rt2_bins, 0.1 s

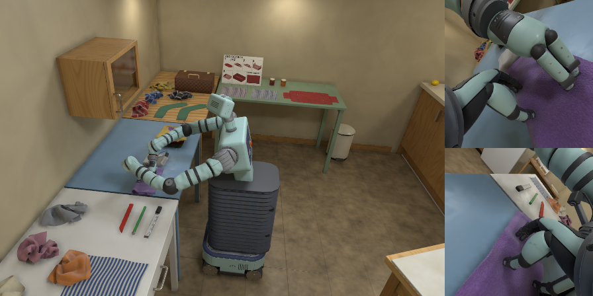R 532 149 17, 0 4 -100, -2 100 4, 50, tips 12 7 104, 18 70 106, 3 69 105. L 611 149 17, 0 -3 -100, -2 100 -3, 49, tips 12 -6 104, 18 -68 105, 4 -68 105. Base. Camera 13 1626 1227, 6 -84 -54, -99 -10 5

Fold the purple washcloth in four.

0 128 128 128 128 128 128 156 128 129 128 128 127 128 128 127 128 128 128 128 128 128 128 132 128 127 128 128 129 128 128 129 128 128 128 128
